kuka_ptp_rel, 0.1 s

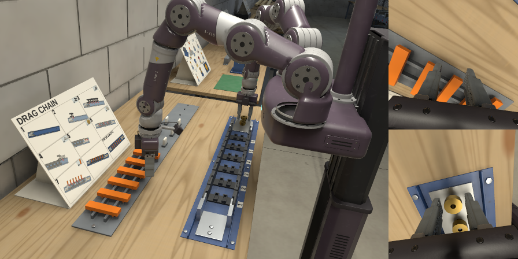R joints 63 57 35 76 0 12 -150, 235 -530 28, 0 0 -100, -100 5 0, 41. L joints -7 70 -8 103 0 14 30, 466 136 81, 0 0 -100, -38 92 0, 42. Torso joints 860. Base. Camera 144 958 656, 20 -88 -44, -96 -25 7

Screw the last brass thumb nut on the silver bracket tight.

R: PTP_REL {A1 -0.14, A2 -0.19, A3 0.26, A4 0.20, A5 -0.47, A6 -0.69, A7 0.55}
R: GRIP(1.2)
